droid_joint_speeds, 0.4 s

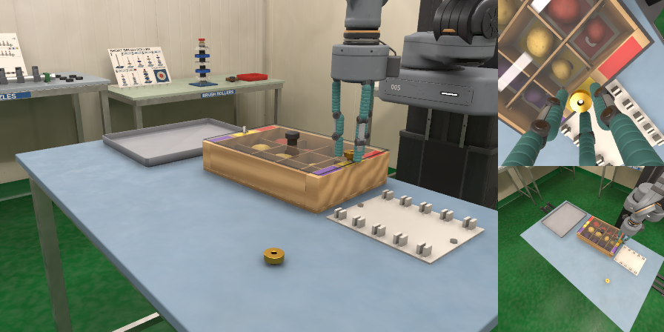R joints -52 67 20 135 -6 28 -114, 411 56 96, 1 0 -100, -100 -1 -1, 37. Torso joints 793. Base. Camera 1073 562 336, -59 -74 -32, -78 63 0

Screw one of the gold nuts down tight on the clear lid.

[0.20, -0.25, -0.05, 0.10, 0.01, -0.05, -1.38, 0.71, 0.000, 0.000, 0.000, 0.000]
